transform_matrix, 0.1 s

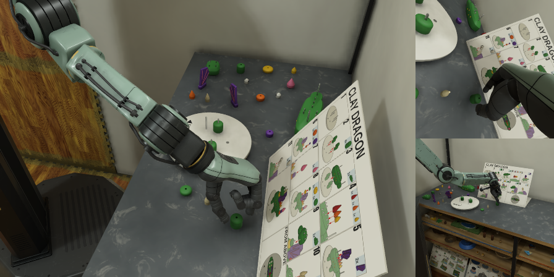R 465 -570 50, 0 -34 -94, 100 0 0, 21, tips 20 28 148, 20 85 150, 8 52 89, -13 48 79. Base. Camera 251 -992 715, 24 68 -69, 94 -34 -1
matrix: -0.002 1.000 0.000 0.465 0.941 0.002 -0.339 -0.570 -0.339 -0.001 -0.941 0.050; gripper: 0.021; thumb: 0.020 0.028 0.148; index: 0.020 0.085 0.150; middle: 0.008 0.052 0.089; ring: -0.013 0.048 0.079
base: 0.000 0.000 0.000

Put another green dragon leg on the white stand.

matrix: -0.001 1.000 0.001 0.464 0.940 0.002 -0.340 -0.569 -0.340 0.000 -0.940 0.037; index: 0.020 0.084 0.150; middle: 0.008 0.053 0.088; ring: -0.013 0.049 0.079
